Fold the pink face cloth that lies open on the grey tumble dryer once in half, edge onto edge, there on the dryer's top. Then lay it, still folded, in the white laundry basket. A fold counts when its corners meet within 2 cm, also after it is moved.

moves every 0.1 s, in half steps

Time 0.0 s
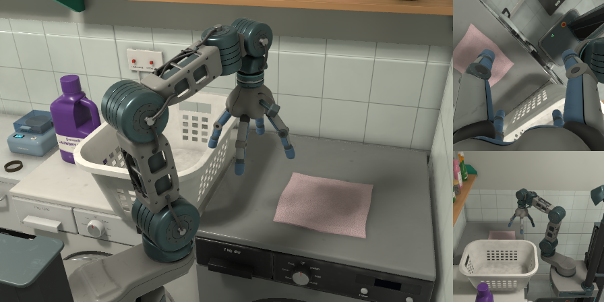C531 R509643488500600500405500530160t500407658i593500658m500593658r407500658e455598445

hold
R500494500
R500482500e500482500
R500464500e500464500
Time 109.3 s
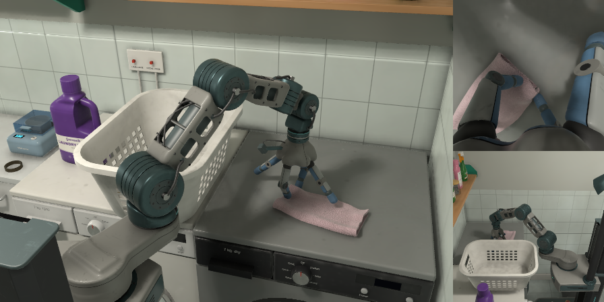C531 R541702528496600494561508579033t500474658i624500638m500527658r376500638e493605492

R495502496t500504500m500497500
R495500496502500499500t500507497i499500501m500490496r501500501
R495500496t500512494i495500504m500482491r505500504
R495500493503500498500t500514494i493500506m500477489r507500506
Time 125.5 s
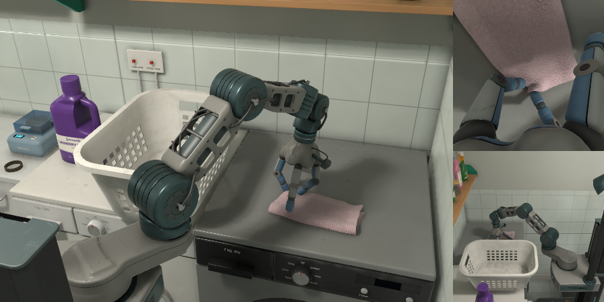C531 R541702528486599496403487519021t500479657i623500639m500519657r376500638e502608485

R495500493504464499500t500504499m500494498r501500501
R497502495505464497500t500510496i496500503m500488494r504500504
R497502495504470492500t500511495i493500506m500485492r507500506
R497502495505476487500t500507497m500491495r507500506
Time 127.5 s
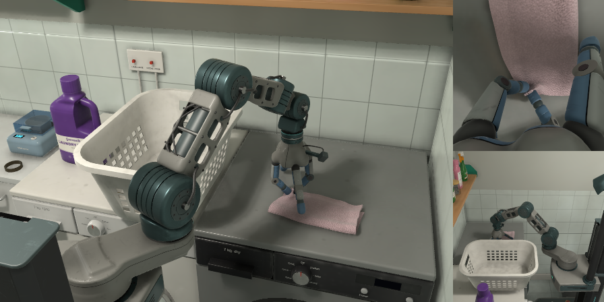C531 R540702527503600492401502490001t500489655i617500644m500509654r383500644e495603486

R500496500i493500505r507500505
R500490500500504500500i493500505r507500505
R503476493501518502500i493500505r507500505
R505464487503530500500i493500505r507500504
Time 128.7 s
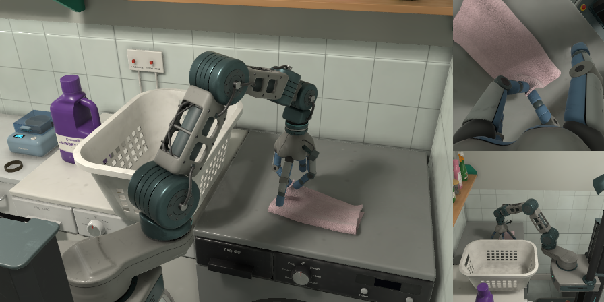C531 R539691520498600495410500545001t500489654i607500651m500509654r403500656e493596478

R490518492501532502500i493500504
R490524500501528502500i493500504
R492526506500524500500
R495524506500520500500
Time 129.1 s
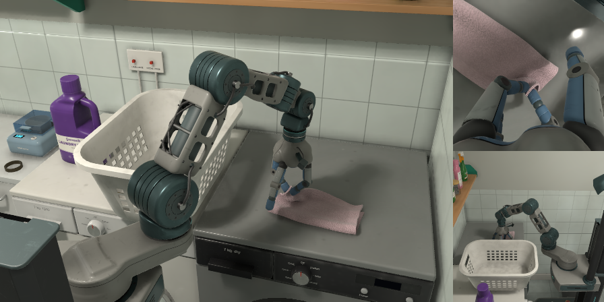C531 R537696519496600496422500563001t500489654i599500656m500509654r403500656e493596479

R498514504
hold
hold
R500498503496528498500
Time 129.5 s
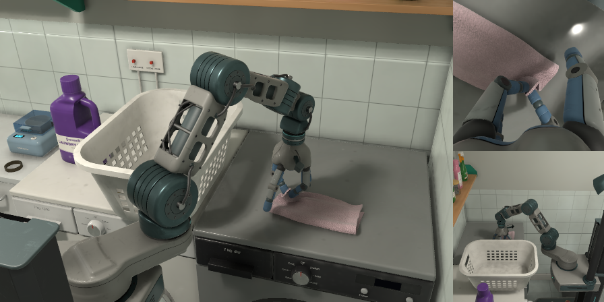C531 R537698520496600496425499566001t500489654i598500656m500509654r403500656e493597480

R499500506493558497500
R497500510493568497500
R497500507493570497500
R499498506493570497500
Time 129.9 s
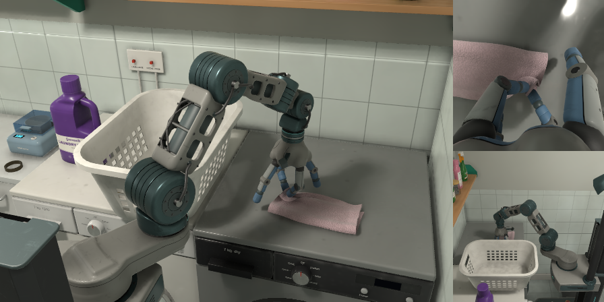C531 R536698521496600493463504593001t500489654i598500656m500509654r403500656e492598483

R497498507493568497500
R497500507493568497500
R499500506493570497500
R498502504493570497500
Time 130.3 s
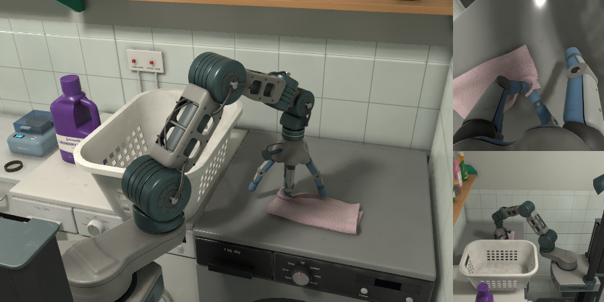C531 R536698522494599491514510599001t500489654i598500656m500509654r403500656e492599486

R498502504493566497500
R498508504494550499500
R498514504497532500500
R500522503500516500500
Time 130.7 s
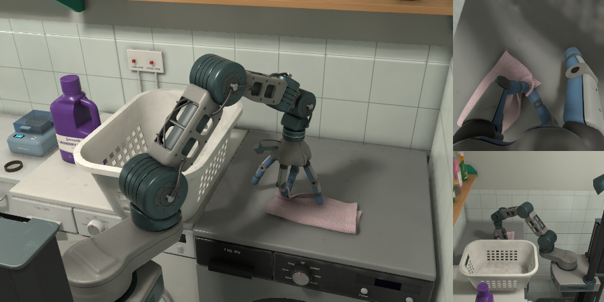C531 R535699523491599490549513586001t500489654i598500656m500509654r403500656e492601488

R500524500
R500518500
R500510500500500500500
hold
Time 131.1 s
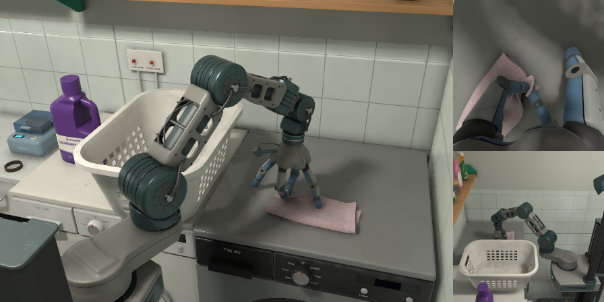C531 R535702523492599490552513585001t500489654i598500656m500509654r403500656e492602489

hold
R502506499490498502500i500500499
R499504498480498502500t500503498i507500496m500494496r493500496
R497504500481500504500t500493501i515500491m500506501r485500492
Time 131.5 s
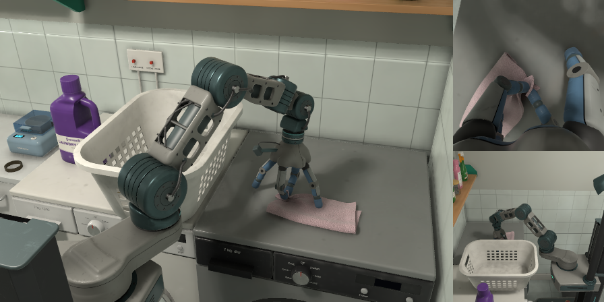C531 R535702523492598483552519584001t500489654i599500655m500509654r402500656e492605493

R494500495486500505500t500487503i520500488m500515504r476500484
R496496491492500506500t500486503i517500488m500517504r480500486
R495496493t500487503i513500490r486500489
R497498495500500503500t500491502i508500493m500511502
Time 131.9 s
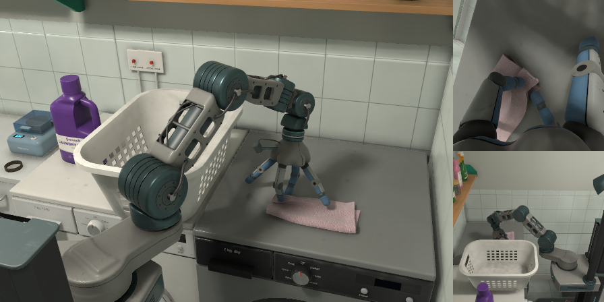C531 R534701522489596476551526582026t500475657i619500643m500521656r379500641e493607495

R497498495m500509502
R497498495502498503500t500499500m500505502
R497500495504498502500t500506498i500500499m500496499r501500501
Rt500511496i497500503m500487495r506500505
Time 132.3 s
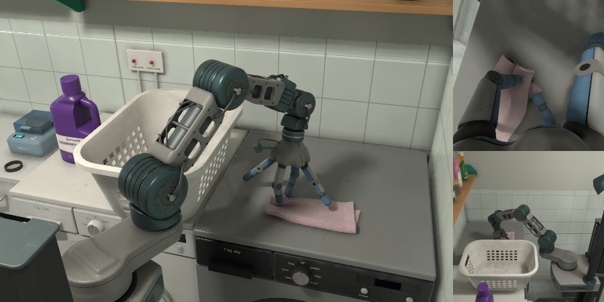C531 R534701521487597477550526582033t500472657i623500639m500525657r376500638e493606494

Rt500514494i493500506m500480491r507500506
Rt500509496m500485493r507500506
Rt500494503i503500497m500511505r495500496
hold
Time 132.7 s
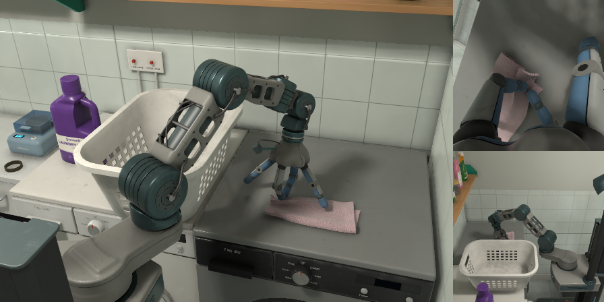C531 R533701520487597478550526583007t500483653i618500643m500510651r382500644e493606493

hold
hold
Rr499500499
Rm500504501
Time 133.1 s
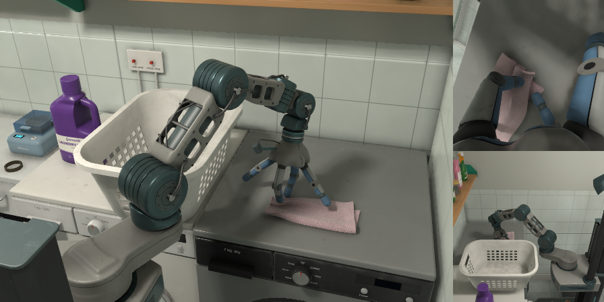C531 R533701520487597478550526583028t500475657i624500638m500523657r376500638e493606493

R501496502503500498500
R501490502508500497500
R503486505511500495500m500503501
R505486511514500492500m500501500
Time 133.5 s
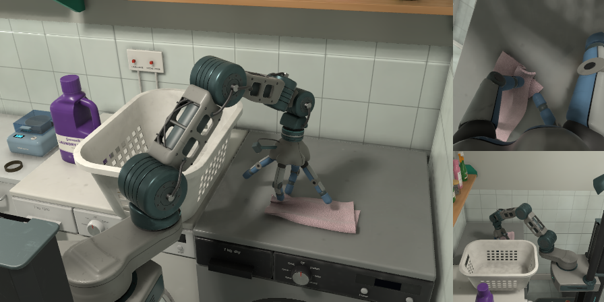C531 R534699521489598482551521584031t500475657i624500638m500526657r376500638e492603491

R506486515518500490500m500499500
R507488520518500490500
R509492523516500491500
R510496525516500491500
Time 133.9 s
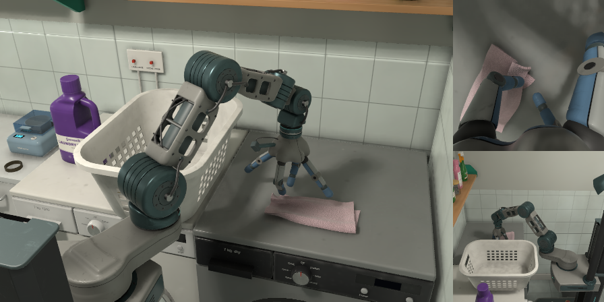C531 R536697526497600496552505585031t500475657i624500638m500525657r376500638e489599488

R510492522513500491500
R507482517
R504482512
hold
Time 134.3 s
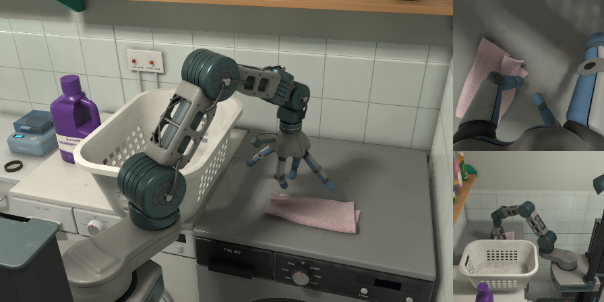C531 R537694530500600500552500585031t500475657i624500638m500525657r376500638e488598487

R500498500
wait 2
R520500486500504500500
R541500471498506501500
R562500456500510503500
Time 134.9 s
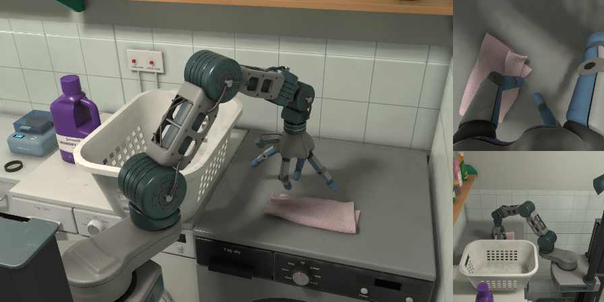C531 R541694527500600499554501584031t500475657i624500638m500525657r376500638e491599486

R574500448500512503500
R579500442498512501500
R579502442498512501500
R580502444498512501500
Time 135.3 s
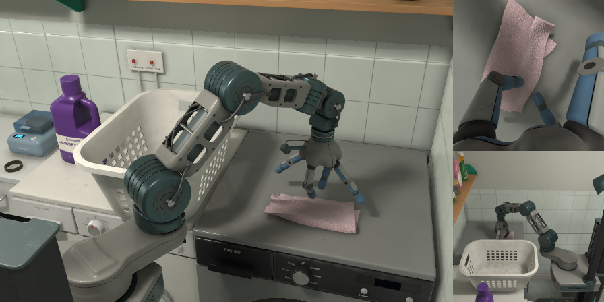C531 R558694515498600499561502579031t500475657i624500638m500525657r376500638e501604481

R580500444498512501500
R577500446497510500500
R569504452499510498500
R549514466500508500500
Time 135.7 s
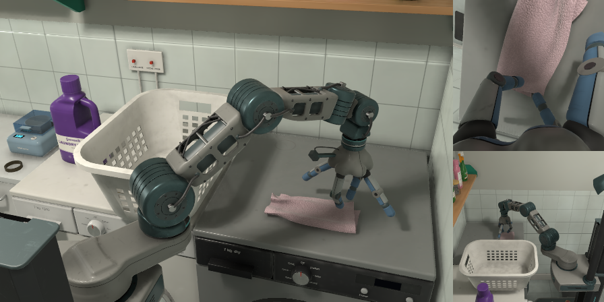C531 R574694504497600498567504574031t500475657i624500638m500525657r376500638e512613476

R529520479
R513514494499502498500
hold
R500500500
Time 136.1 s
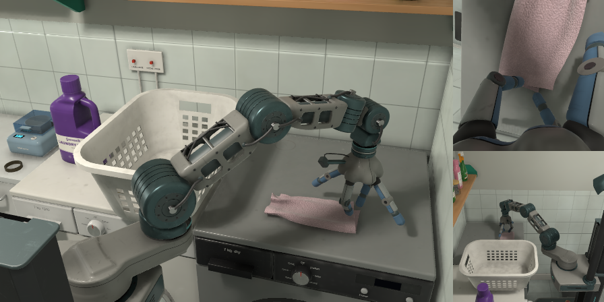C531 R578697501497600497569504572031t500475657i624500638m500525657r376500638e515616474

hold
R500502500t500493500m500506500
R503512500498500504500t500481500m500518500
R504522499496500505500
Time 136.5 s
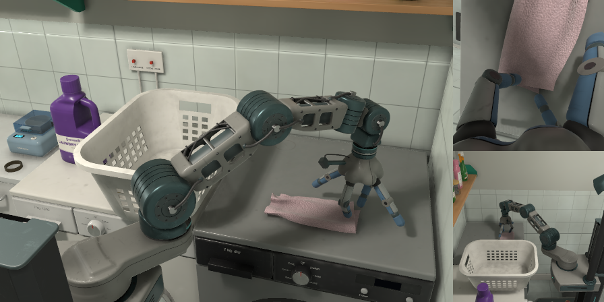C531 R578699501496600496569506572052t500464657i624500638m500535658r376500638e516618475

R504526499497498502500m500513500
R499518498498496501500
R497510495502492499500
R497506492503488498500
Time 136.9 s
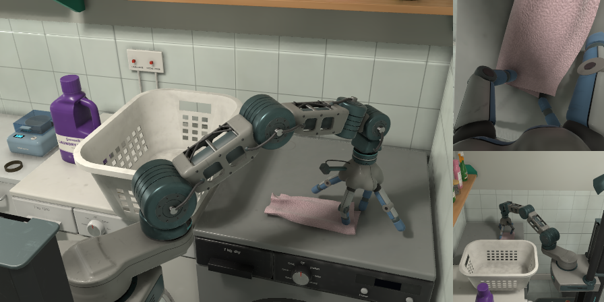C531 R578702500496600496566506575067t500457657i624500638m500543658r376500638e517620475

R497502492503488498500
R497502492502490499500t500499501
R499502491502490499500
R499500491502490499500
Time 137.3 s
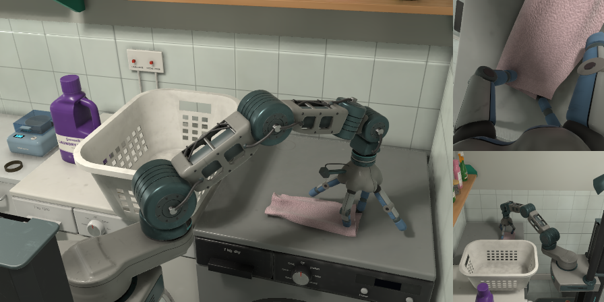C531 R578702499497600497559504580067t500457657i624500638m500543658r376500638e516617474

R499502491502490499500
R500502493500490500500
R500502490500490500500
R501502492502492499500
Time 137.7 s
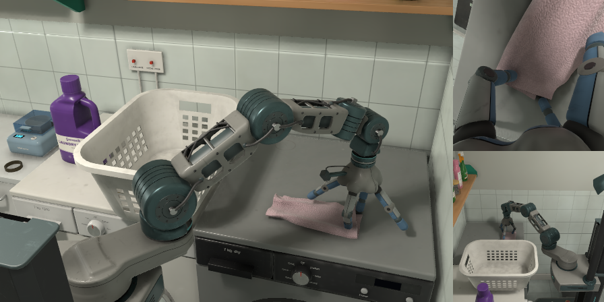C531 R577702497497600497553504585067t500457657i624500638m500543658r376500638e516616473

R500502493502494499500t500498501
R500504493502494499500
Rt500498500
Rt500497500
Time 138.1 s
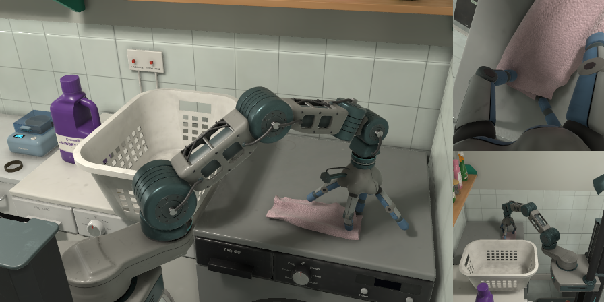C531 R577702496498600497550503586067t500457657i624500638m500543658r376500638e515615472

hold
hold
R500496497498508501500t500505501m500494500
R502488499495514503500t500511500m500488500
R501484502495516503500t500512500m500488500
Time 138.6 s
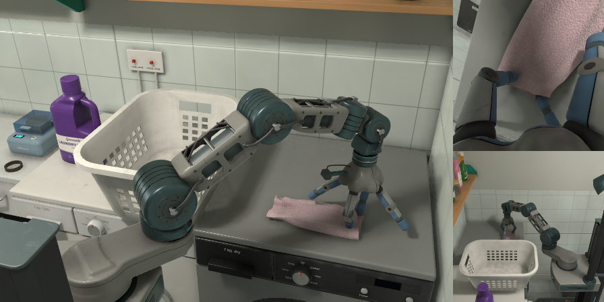C531 R578701496496600496555506583059t500461658i624500638m500539658r376500638e516616472

R503484500495516503500t500513500m500488500
R505488497495516503500t500504499i499500501m500494498r501500501
R507494495495516503500t500509497i496500504m500486495r504500503
R505502497t500503499i501500500m500497499r501500500
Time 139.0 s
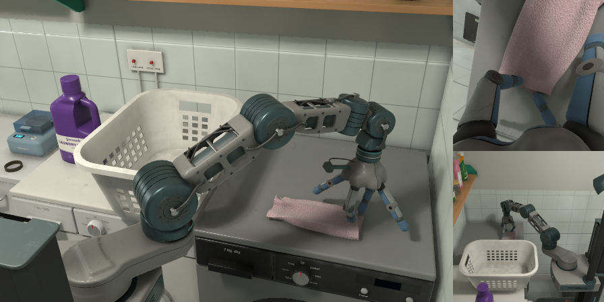C531 R579698495493599493565510575031t500474656i622500640m500524655r378500640e517619474

R503508498498506501500t500507498i497500503m500491497r502500502
R502508499t500499502i502500498m500503503r497500498
R502510499t500502500i500500499m500497500r500500501
R500510500t500497501i502500498m500505502r498500498
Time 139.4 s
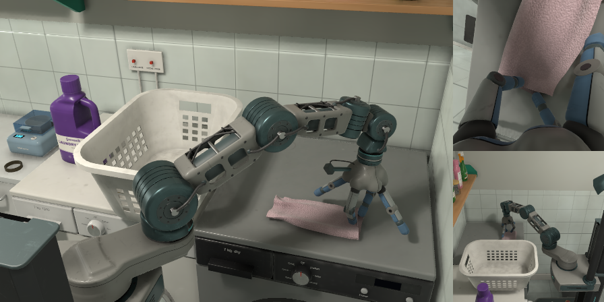C531 R579700495492599492566511574027t500476657i623500639m500523656r377500639e518621474

R500510500t500498501r499500499
R500510500m500503502
R500510500
Rm500501501
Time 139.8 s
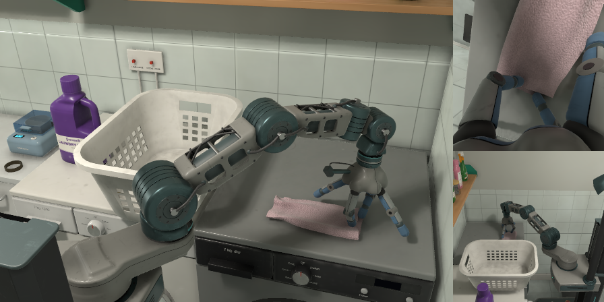C531 R579702495493599492566510574031t500474657i624500638m500524657r376500638e519622474

Rm500502501
Rm500503501
R499506498
Rt500494500m500510502
R499506498500498500500t500481499m500523501
Rt500478499m500526501
R498506497500496500500t500481499m500527501
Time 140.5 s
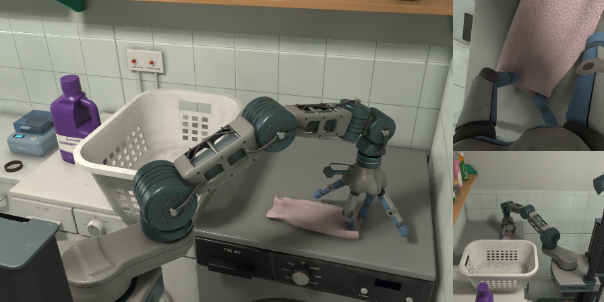C531 R579702495493600493565510575055t500459657i624500638m500534656r376500638e518621474

R498506497502492499500t500489499m500523501
R497506495502490499500t500497500m500510501
R497506495500490500500t500508500i497500503m500491500r503500503
R497506495500490500500t500515499i493500506m500478497r506500506
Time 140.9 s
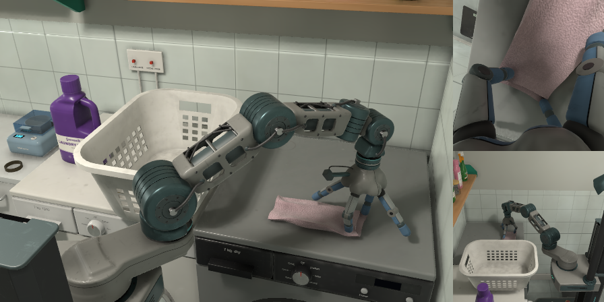C531 R579702494495600494561508579074t500452656i624500638m500545656r376500638e517618472

R495506493500490500500t500516497m500474494
R496504491500492500500t500512498i493500505m500481495r507500506
R499502491500492500500i493500505m500491498r507500506
R500502493500492500500t500502501i493500505m500500502r508500506
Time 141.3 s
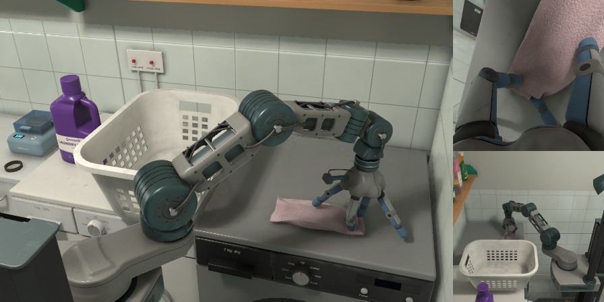C531 R578703493496600494556507582035t500468654i616500645m500521651r383500644e517616472

R498500494502494499500t500499502i493500505m500504504
R498500494502494499500t500498502i493500505m500505504r503500502
R498502494t500497502i493500504m500504503
R499502496500498500500i498500501m500503502r498500499
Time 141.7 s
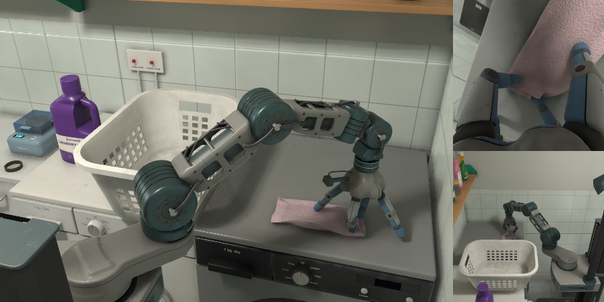C531 R578702491497600494552506585037t500468655i607500651m500524655r390500649e516615471

Ri503500498m500503502r497500498
Rt500498501i507500496r496500497
Ri508500495r494500495
R500504500i507500495m500503501r493500494
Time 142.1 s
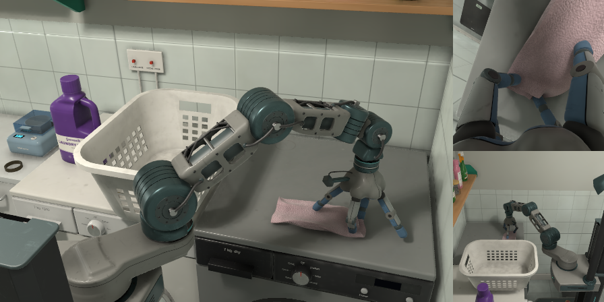C531 R578702491497600494552506585039t500467656i612500648m500526656r385500646e516614470

Ri506500495r494500495
R500500500i505500496r496500496
R500496500t500498501i504500497r497500497
R500494500i503500497
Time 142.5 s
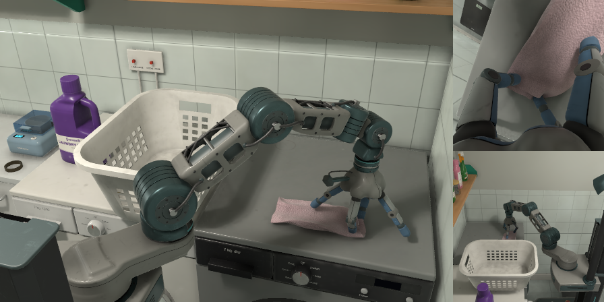C531 R578702491497600494552507585041t500467656i618500643m500527656r380500641e516614470

R500494500i502500498m500502501r499500500
R500492500i502500498
R500490500
R500486500
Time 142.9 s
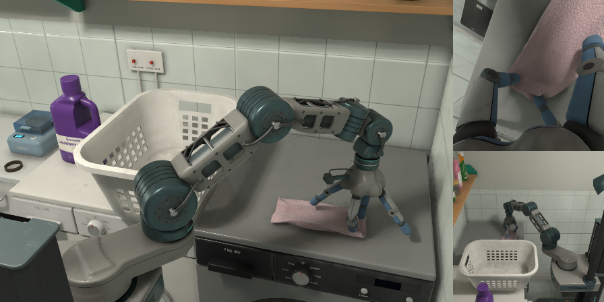C531 R578700491497600494552506585044t500466657i620500641m500528657r378500640e516613470

R500482500r499500499
R500478500t500497500i503500497m500509500r497500497
R500478500t500492500m500513500
R500486500r498500498
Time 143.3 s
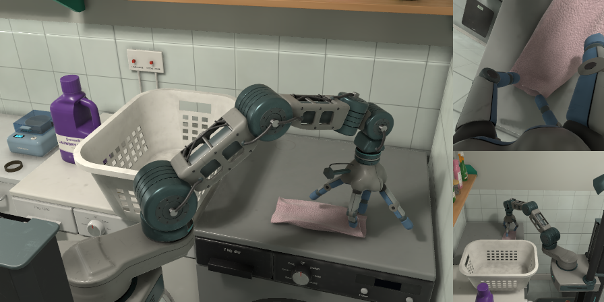C531 R578696491497600494552506585053t500462657i623500639m500535657r377500639e515612470

R500494500i501500500
hold
hold
R479494508500472500500t500505500m500495500
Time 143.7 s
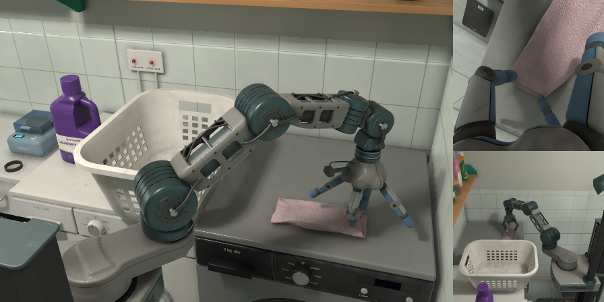C531 R578695491497600494552506585065t500458657i624500638m500541657r376500638e515612470

R458486517500446500500t500501500m500499500
R447482522497434500500t500505499i499500501m500492498r503500502
R447482522497432500500t500504500i500500499m500496500r499500500
R446484521497430500500
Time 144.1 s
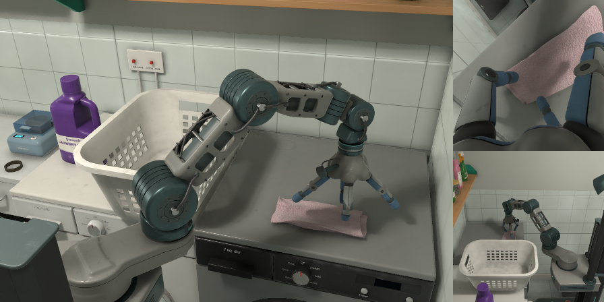C531 R568692495500600493510507599054t500462657i623500639m500536656r377500639e506603471

R446484521497430500500t500503501i501500499m500498501
R444486522498430501500t500504501m500497501
R446492521498430501500t500502500m500497500r501500501
R446498521497430500500t500508497i496500504m500488496r503500503
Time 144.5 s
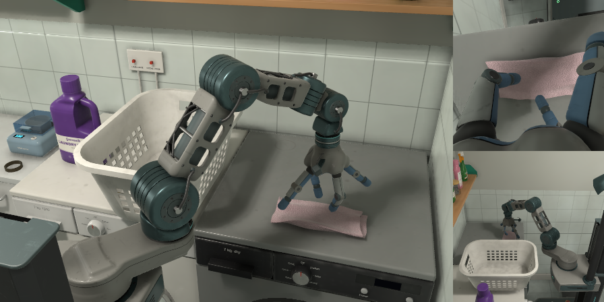C531 R556689499505600493458509591047t500467658i624500638m500533657r375500638e497595471

R444502522497430500500t500504499i499500501m500496499r501500501
R443504523498430501500t500507498i496500504m500491497r503500502
R446506521498432501500t500497501i502500498m500505502r499500499
R449506518500438500500t500496501
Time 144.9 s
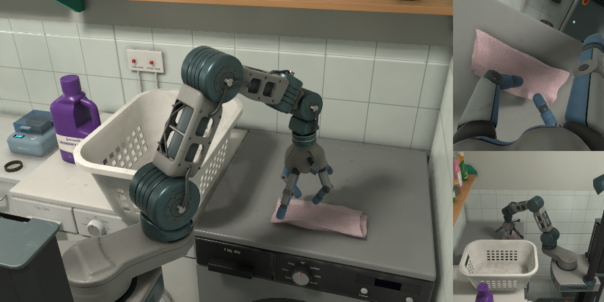C531 R545690504508599495419510558034t500472656i622500640m500526655r378500640e489590470

R455506517500446500500
R474502508500468500500t500498501
R492500503
hold
